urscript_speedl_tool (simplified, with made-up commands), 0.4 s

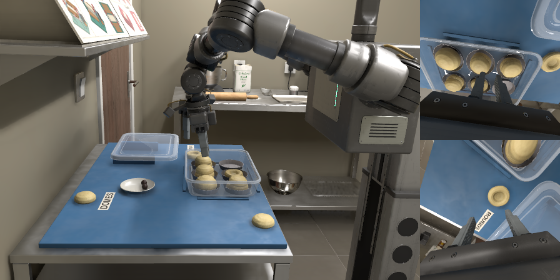R -42 344 1252, 0 100 0, -62 0 -78, 65. L -1 342 1053, 19 98 -1, 4 0 100, 22. Base. Camera 430, 1 28 96, 100 -4 0

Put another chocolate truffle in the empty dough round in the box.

right: speedl(in_tool([0.024, 0.027, -0.002, 0.00, 0.00, 0.00]), a=5)
right: rq_move(103)
left: speedl(in_tool([0.055, -0.041, -0.009, 0.07, 0.23, 0.67]), a=5)
left: rq_move(203)
set_base([0.000, 0.000, 0.000])
